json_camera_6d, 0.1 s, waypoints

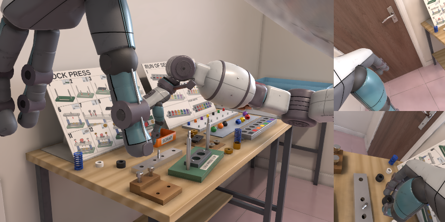R -65 91 964, -1 97 24, -95 6 -30, 19, tips 21 39 153, 34 77 155, 9 79 154. L -87 12 280, -1 97 24, 88 13 -45, 119, tips 22 14 152, 30 -130 154, 6 -130 154. Base. Camera 387, 2 -97 -24
{"right": {"position": [-0.065, 0.091, 0.964], "rotation": [0.306, 0.236, -0.922, -0.952, 0.061, -0.300], "gripper": 0.019, "thumb": [0.021, 0.039, 0.153], "index": [0.034, 0.077, 0.155], "middle": [0.009, 0.079, 0.154]}, "left": {"position": [-0.087, 0.012, 0.280], "rotation": [0.469, -0.208, 0.858, 0.883, 0.126, -0.452], "gripper": 0.119, "thumb": [0.022, 0.014, 0.152], "index": [0.030, -0.130, 0.154], "middle": [0.006, -0.130, 0.154]}, "base": [0.000, 0.000, 0.000]}

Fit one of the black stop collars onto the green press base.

{"right": {"position": [-0.016, 0.042, 0.904], "rotation": [0.115, 0.244, -0.963, -0.993, 0.011, -0.115], "gripper": 0.003, "thumb": [0.022, 0.049, 0.150], "index": [0.033, 0.071, 0.153], "middle": [0.009, 0.074, 0.152]}, "left": {"position": [-0.087, 0.012, 0.280], "rotation": [0.469, -0.208, 0.858, 0.883, 0.126, -0.452], "gripper": 0.119, "thumb": [0.022, 0.014, 0.152], "index": [0.030, -0.130, 0.154], "middle": [0.006, -0.130, 0.154]}, "base": [0.000, 0.000, 0.001]}
